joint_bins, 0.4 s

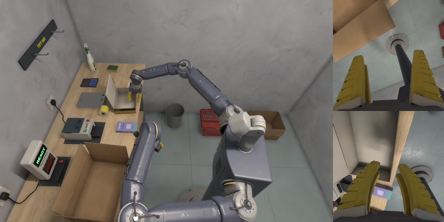R joints 102 51 -123 65 -92 73 68, 713 -531 96, 18 4 -98, -96 -19 -19, 46. L joints 109 22 -88 115 -106 111 -142, 446 28 294, 0 0 -100, -35 -94 0, 110. Camera 314 489 1254, 8 -63 -77, -99 -15 1

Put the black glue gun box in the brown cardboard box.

108 126 134 111 136 117 114 0 128 128 128 128 128 128 128 255
